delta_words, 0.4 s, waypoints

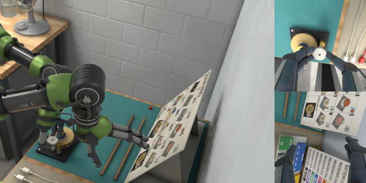R 23 620 512, 62 78 5, 78 -62 5, 126, tips 0 -75 146, 12 74 147, -12 74 147. L -201 785 681, 2 100 6, -32 6 -95, 27, tips 0 22 145, 12 -22 146, -12 -22 146. Camera 854, 7 62 78, 99 -11 0

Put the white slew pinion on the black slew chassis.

R right 0i500500500m500500500 L down 9 close 15t500494499i500505498m500505499
